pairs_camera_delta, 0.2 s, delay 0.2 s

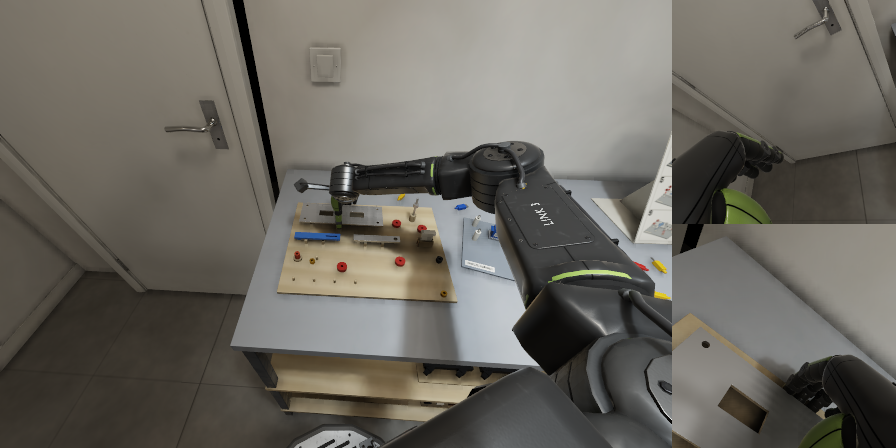R 11 -30 797, 0 69 72, 5 -72 69, 75, tips 15 2 124, 21 92 125, 4 92 125, -12 93 122, -28 89 109. L -390 39 242, 0 70 72, 39 66 -64, 96, tips 15 12 123, 21 -106 124, 4 -106 125, -13 -107 122, -28 -104 102. Base. Head -23 46. Camera 576, 0 -70 -72

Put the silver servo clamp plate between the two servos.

R: position x=+24 y=-29 z=-36 rotation rx=-0.1 ry=+0.3 rz=+0.8 grip=-15 thumb thumb_x=+0 thumb_y=+11 thumb_z=+1 index index_x=+0 index_y=-6 index_z=+1 middle middle_x=+0 middle_y=-3 middle_z=+0 ring ring_x=+0 ring_y=-1 ring_z=+0 little little_x=+0 little_y=+0 little_z=+0 | L: position x=+0 y=+0 z=+0 rotation rx=+0.0 ry=+0.0 rz=+0.1 | base forward=+0 left=+0 turn_left=+0.0
